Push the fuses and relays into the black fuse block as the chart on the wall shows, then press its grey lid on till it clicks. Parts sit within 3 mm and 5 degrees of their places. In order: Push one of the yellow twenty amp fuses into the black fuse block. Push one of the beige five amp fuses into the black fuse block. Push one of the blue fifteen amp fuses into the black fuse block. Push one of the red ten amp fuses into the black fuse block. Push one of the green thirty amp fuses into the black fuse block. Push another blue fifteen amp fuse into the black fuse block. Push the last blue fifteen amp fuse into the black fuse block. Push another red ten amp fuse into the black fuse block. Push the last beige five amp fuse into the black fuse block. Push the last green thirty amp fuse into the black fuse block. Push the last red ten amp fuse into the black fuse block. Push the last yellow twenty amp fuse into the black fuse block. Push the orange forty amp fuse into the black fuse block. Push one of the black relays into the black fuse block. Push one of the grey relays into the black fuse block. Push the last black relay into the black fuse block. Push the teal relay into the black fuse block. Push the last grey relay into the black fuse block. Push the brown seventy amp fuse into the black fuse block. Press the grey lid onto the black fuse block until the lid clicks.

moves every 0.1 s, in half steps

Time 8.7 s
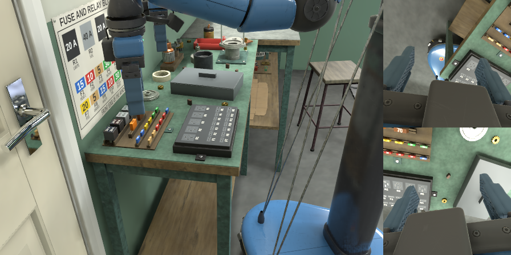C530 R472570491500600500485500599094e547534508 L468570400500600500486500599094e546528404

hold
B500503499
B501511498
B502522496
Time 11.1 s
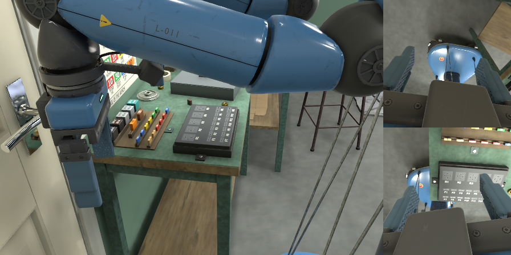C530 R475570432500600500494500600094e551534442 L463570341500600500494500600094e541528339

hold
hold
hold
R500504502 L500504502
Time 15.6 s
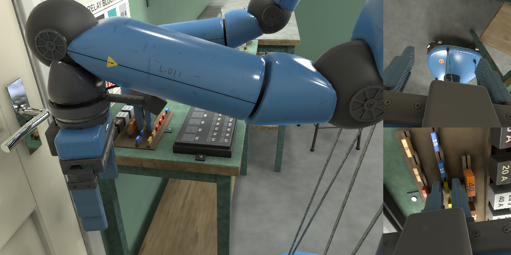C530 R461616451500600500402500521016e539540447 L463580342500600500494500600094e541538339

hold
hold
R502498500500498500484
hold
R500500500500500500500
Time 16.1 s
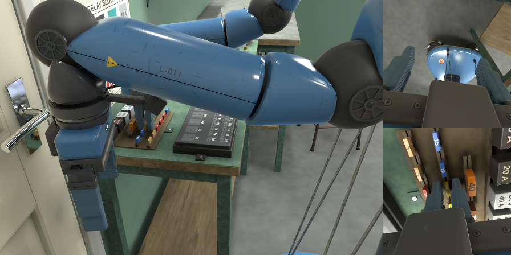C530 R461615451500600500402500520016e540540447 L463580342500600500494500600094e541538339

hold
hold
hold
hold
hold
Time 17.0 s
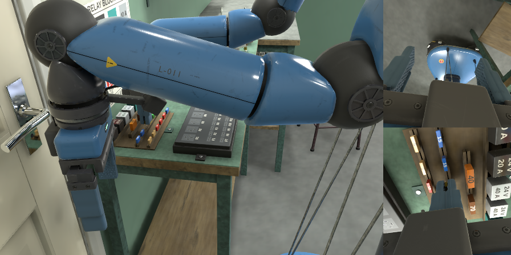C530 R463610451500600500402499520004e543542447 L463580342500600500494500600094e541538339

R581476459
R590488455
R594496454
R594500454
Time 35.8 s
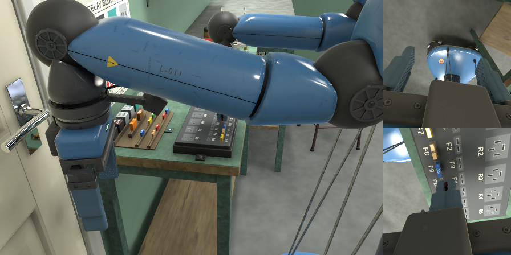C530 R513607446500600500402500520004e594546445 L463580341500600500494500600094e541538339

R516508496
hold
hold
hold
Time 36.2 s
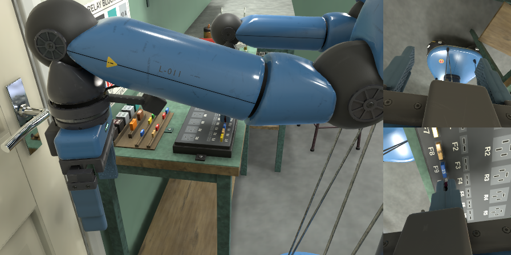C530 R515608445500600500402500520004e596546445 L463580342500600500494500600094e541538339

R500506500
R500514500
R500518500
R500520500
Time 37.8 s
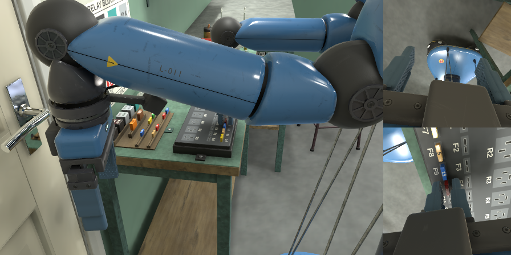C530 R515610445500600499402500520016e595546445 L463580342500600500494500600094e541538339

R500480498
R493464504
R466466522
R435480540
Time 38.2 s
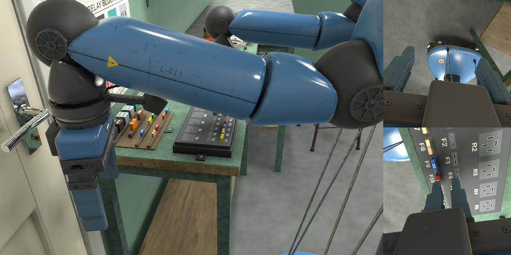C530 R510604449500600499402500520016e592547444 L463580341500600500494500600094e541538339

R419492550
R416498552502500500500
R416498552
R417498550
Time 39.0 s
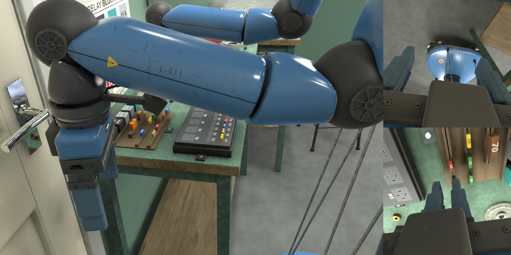C530 R474605471501600500402501520016e553545451 L463580341500600500494500600094e541538339

R441536536
R462548523
R484544510
R497532503
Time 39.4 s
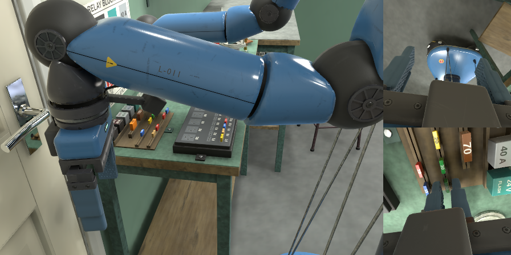C530 R466614476501600500402501520016e542541455 L463580342500600500494500600094e541538339

R502518500
hold
hold
hold
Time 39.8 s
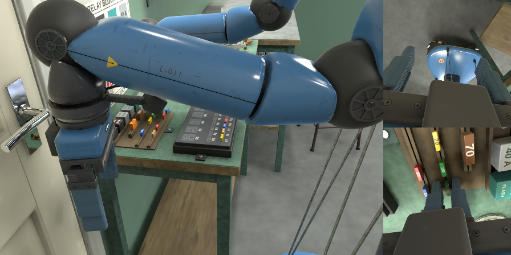C530 R466615476500600500402500520016e542540455 L463580341500600500494500600094e541538339

R500500500500500500484
hold
hold
hold
hold
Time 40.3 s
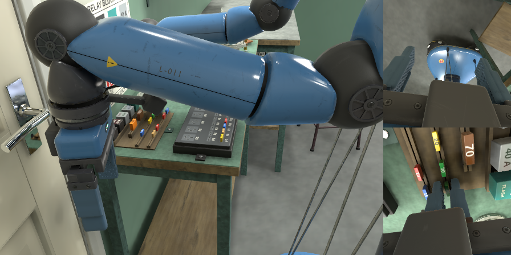C530 R466615476500600500402500520006e542540455 L463580342500600500494500600094e541538339

hold
R502496500
R504478499
R511460495
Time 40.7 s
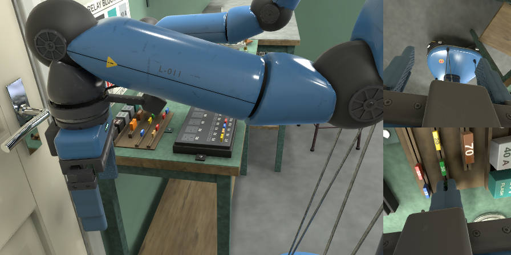C530 R466614476500600500402500520004e542541454 L463580342500600500494500600094e541538339

R539456481
R570466465
R587482459
R592494456
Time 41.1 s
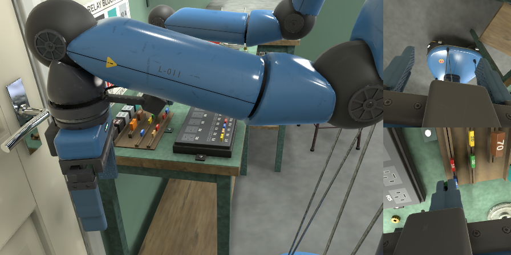C530 R479606470500600500402500520004e557546450 L463580342500600500494500600094e541538339

R594500456
R594500456
R592500456
R591502458
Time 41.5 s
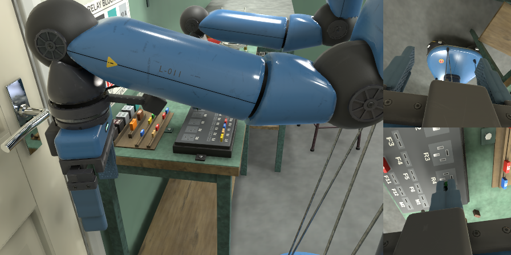C530 R497606461500600500402500520004e579548445 L463580341500600500494500600094e541538339

R582504463
R570504467
R550508476
R529512485
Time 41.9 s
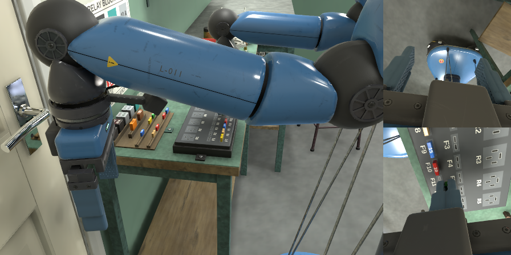C530 R515607453500600500402500520004e594546443 L463580341500600500494500600094e541538339

R513508493
hold
hold
hold
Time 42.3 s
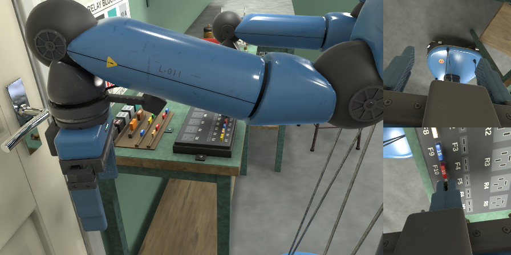C530 R516608452500600500402500520004e596546443 L463580342500600500494500600094e541538339

R502506501
R502512501
R500518500
R500522500
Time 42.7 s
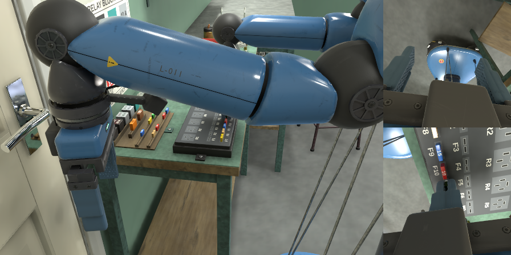C530 R517610452500600500402500520004e596546443 L463580341500600500494500600094e541538339

R500514502
R500500502
R500496500
hold
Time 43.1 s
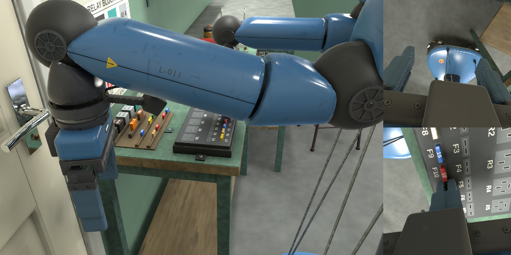C530 R517611452500600500402500520004e596546443 L463580341500600500494500600094e541538339

hold
hold
R502498500
hold
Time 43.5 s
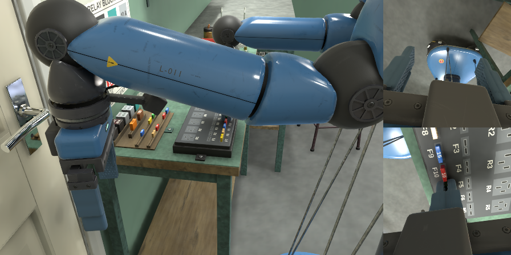C530 R517611452500600500402500520004e596546443 L463580342500600500494500600094e541538339

hold
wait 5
R502500500500500500512
hold
hold
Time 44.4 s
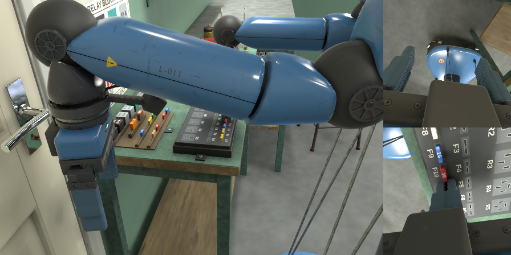C530 R517611452500600500402500520004e596546443 L463580342500600500494500600094e541538339

hold
hold
R500498500
hold
R498486500
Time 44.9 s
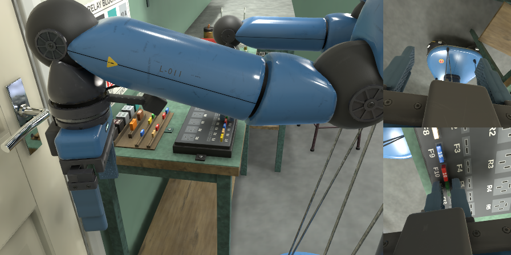C530 R517611452500600500402500520016e596546443 L463580342500600500494500600094e541538339

R497466503
R475466514
R441482530
R417494542
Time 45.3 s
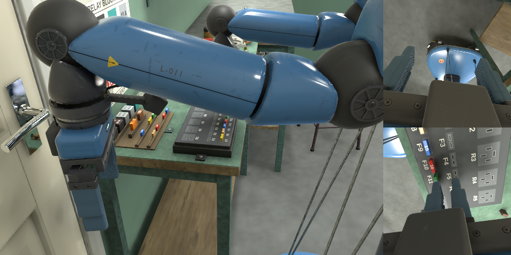C530 R511605455500600500402500520016e590547443 L463580341500600500494500600094e541538339

R410498545
R410498545
R414498545
R416502546
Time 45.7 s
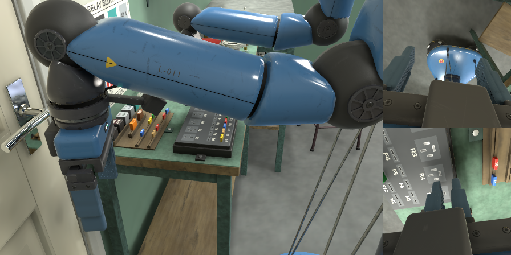C530 R493605464500600500402500520016e569548447 L463580342500600500494500600094e541538339

R416508544
R429522537
R449538526
R471544515
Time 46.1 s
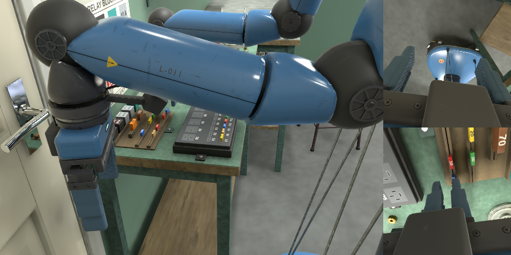C530 R475610473501600500402501520016e552544452 L463580342500600500494500600094e541538339

R489538507
R500522500
hold
hold
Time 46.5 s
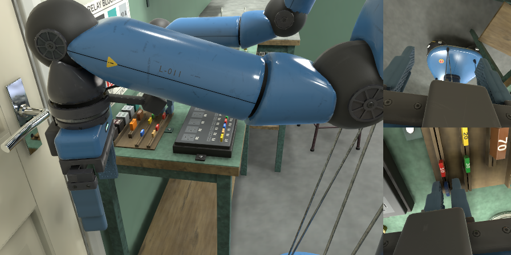C530 R474615474500600500402500520016e550544453 L463580342500600500494500600094e541538339

R500500500
R500502500500500500484
hold
hold
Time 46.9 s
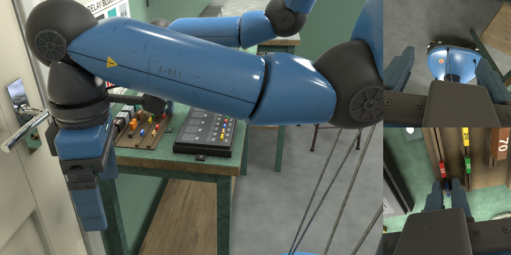C530 R474616474500600500402500520016e550544453 L463580342500600500494500600094e541538339

hold
hold
hold
hold
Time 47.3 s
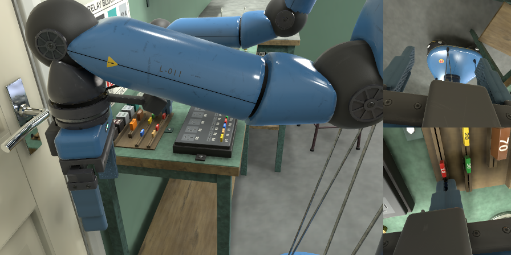C530 R474616474500600500402500520004e550544452 L463580341500600500494500600094e541538339

R502484500
R506462499
R530456489
R564462477
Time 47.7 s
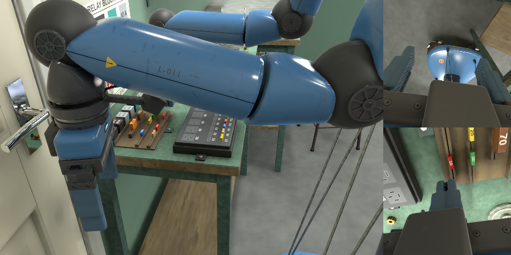C530 R478608472500600500402500520004e554545451 L463580342500600500494500600094e541538339

R589476467
R601490464
R601498464
R600500462
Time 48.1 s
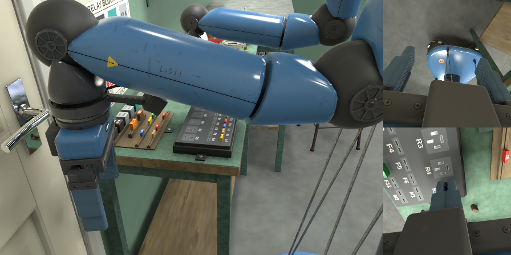C530 R500606465500600500402499520004e575548445 L463580341500600500494500600094e541538339

R593502466
R583504470
R564508477
R543512484
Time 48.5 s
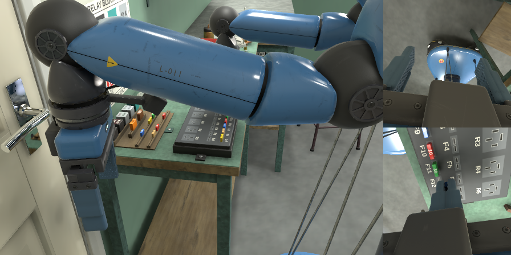C530 R516607459500600500402500520004e593546441 L463580341500600500494500600094e541538339

R522510491
hold
hold
hold
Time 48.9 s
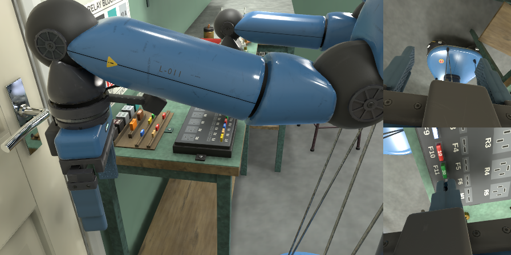C530 R518608458500600500402500520004e596546441 L463580342500600500494500600094e541538339

hold
R500506502
R500512502
R500516502
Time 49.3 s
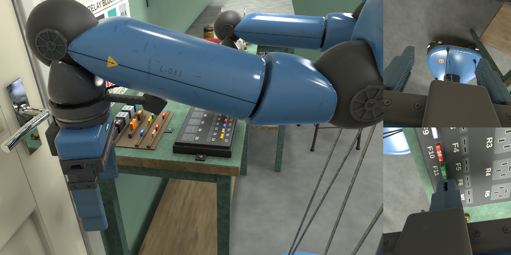C530 R518609458500600500402500520004e596546441 L463580341500600500494500600094e541538339

R500520500
R500512500
R500502502
R500498502
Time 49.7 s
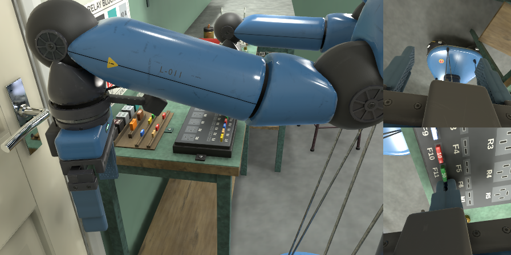C530 R518610458500600500402500520004e596546441 L463580341500600500494500600094e541538339

hold
hold
hold
R500498502500500500512
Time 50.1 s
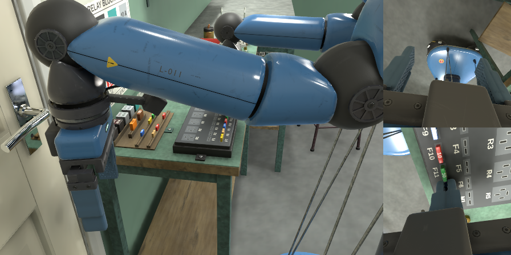C530 R518610458500600500402500520004e596546441 L463580341500600500494500600094e541538339

hold
hold
hold
hold
hold
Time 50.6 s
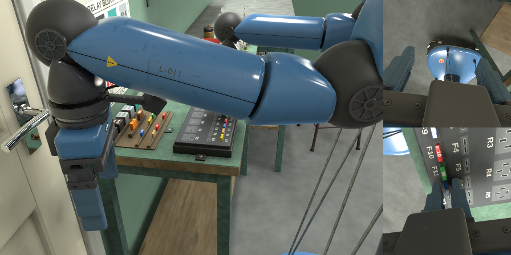C530 R518610458500600500402500520016e596546441 L463580342500600500494500600094e541538339

R500488498
R498468499
R474466494
R437482484
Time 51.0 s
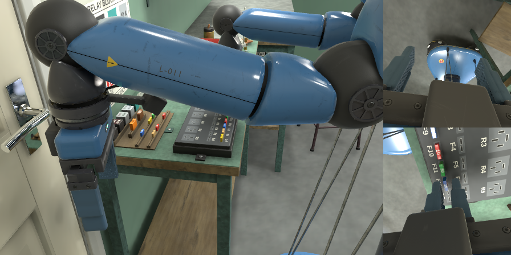C530 R516605458500600500402500520016e594546441 L463580341500600500494500600094e541538339

R411494478
R402498475
R402498475
R404498475
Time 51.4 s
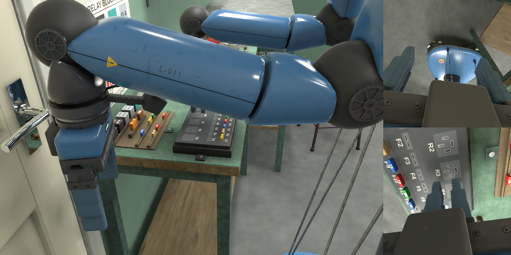C530 R495605453501600500402501520016e575548445 L463580342500600500494500600094e541538339

R404498475
R404498475
R404502475
R406508477
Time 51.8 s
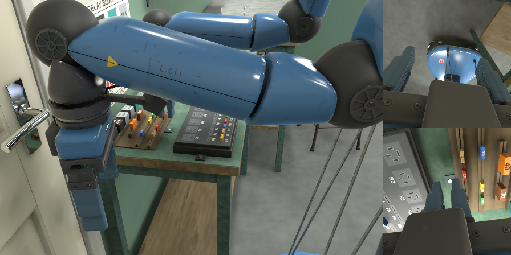C530 R474605447501600500402501520016e553545445 L463580341500600500494500600094e541538339

R419520480
R439538483500500502500
R465544492
R487538497
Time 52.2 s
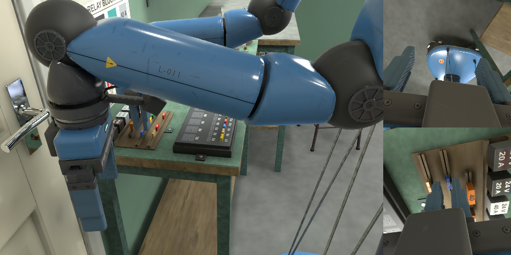C530 R460612443501600500402501520016e538540444 L463580341500600500494500600094e541538339

R500526500
hold
hold
hold
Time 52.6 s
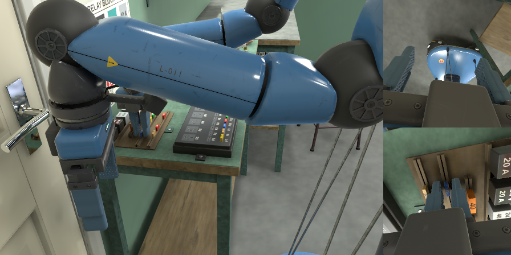C530 R459615443500600500402500520016e538539444 L463580342500600500494500600094e541538339

hold
R500500500500500500484
hold
hold
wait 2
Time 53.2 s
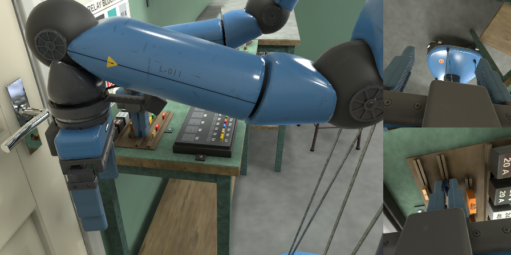C530 R459615443500600500402500520009e538539444 L463580342500600500494500600094e541538339

hold
hold
hold
R502488500
R506466499
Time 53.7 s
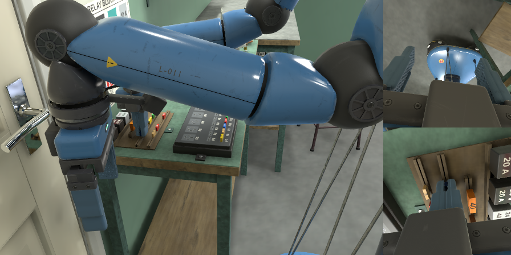C530 R459615443500600500402500520004e538539444 L463580341500600500494500600094e541538339

R527454492
R561460478
R587476469
R599488467
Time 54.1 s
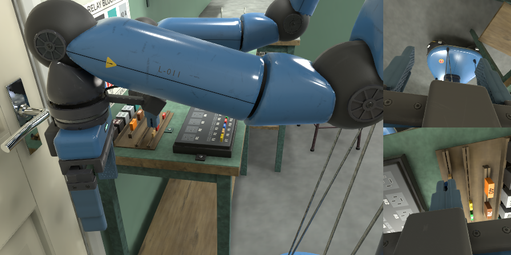C530 R471606439499600500402499520004e551544444 L463580342500600500494500600094e541538339

R601496464
R601502464
R595504468
R585504470
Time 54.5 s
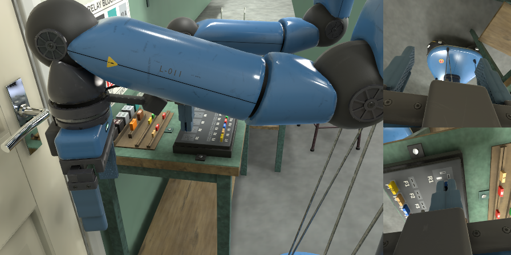C530 R493606432499600500402499520004e572548444 L463580341500600500494500600094e541538339

R566506476
R545510483
R525510492
hold
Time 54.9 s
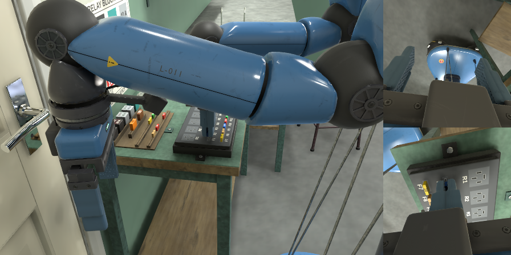C530 R503608428500600500402500520004e581548446 L463580341500600500494500600094e541538339

R500502500
hold
hold
R502504500
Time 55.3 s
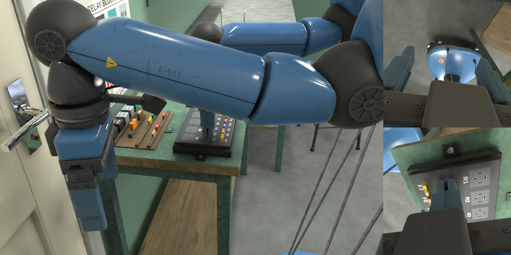C530 R503608428500600500402500520004e581548446 L463580342500600500494500600094e541538339

R502512500
R500518500
R500522500
R500512500
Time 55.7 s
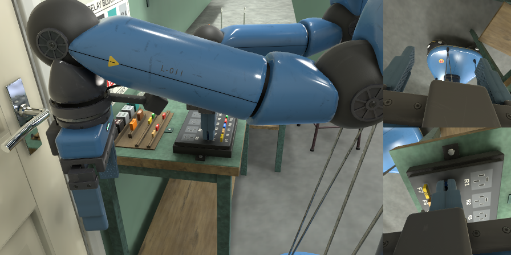C530 R503610428500600500402500520004e581548446 L463580341500600500494500600094e541538339

R500500500
R500496500
hold
hold
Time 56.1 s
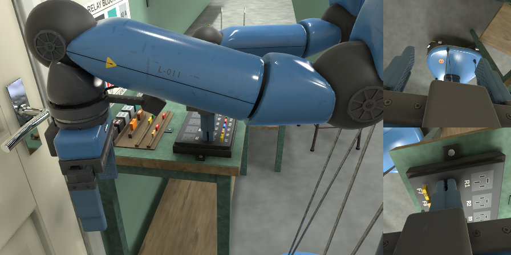C530 R503611428500600500402500520004e581548446 L463580342500600500494500600094e541538339

R500496500500500502512
hold
hold
hold
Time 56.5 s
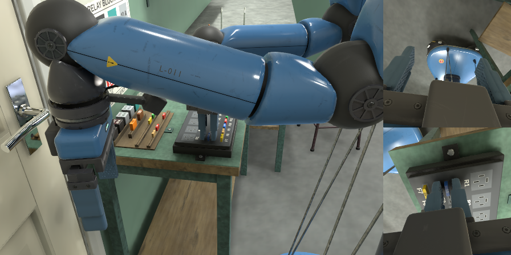C530 R503610428499600500402499520016e582548446 L463580342500600500494500600094e541538339

R500498502
R499478502
R491460506
R461466526
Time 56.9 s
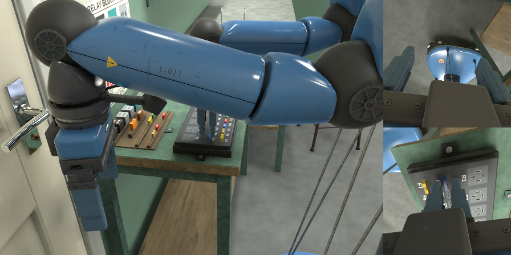C530 R502606428499600500402499520016e581548446 L463580342500600500494500600094e541538339

R428482545500500498500
R412494555
R410500556
R410506556
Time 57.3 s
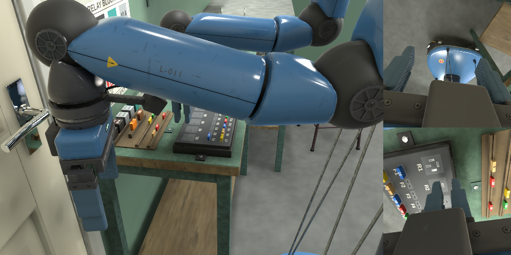C530 R485603440500600499402501520016e565547444 L463580341500600500494500600094e541538339

R416514554
R434532544
R453548529
R477548516
